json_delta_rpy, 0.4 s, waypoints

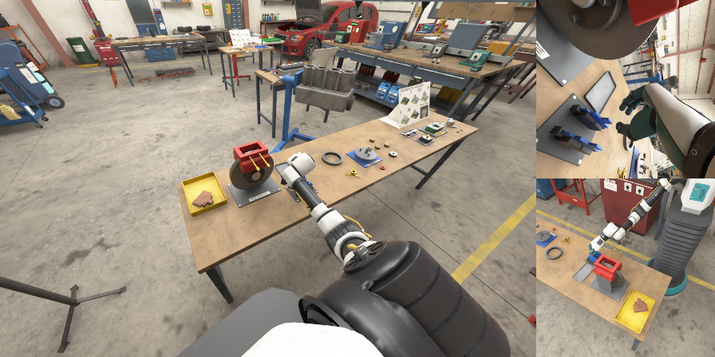R 519 -569 139, 3 -55 -84, 100 -6 8, 22, tips 15 28 125, 24 65 125, 6 65 126, -10 40 66, -21 39 60. Base. Head -35 44. Camera 63 -53 748, 57 -41 -71, -58 -81 0

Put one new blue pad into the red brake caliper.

{"arm": {"position": {"x": -1.1, "y": -18.8, "z": -2.0}, "rotation": {"roll": -1.9, "pitch": 2.9, "yaw": -2.8}, "grip": 0.22, "thumb": {"thumb_x": -0.1, "thumb_y": 0.9, "thumb_z": -0.2}, "ring": {"ring_x": 0.0, "ring_y": 0.0, "ring_z": 0.1}, "little": {"little_x": 0.3, "little_y": 0.1, "little_z": 0.0}}, "base": {"forward": 0.2, "left": 0.4, "turn_left": 0.0}}
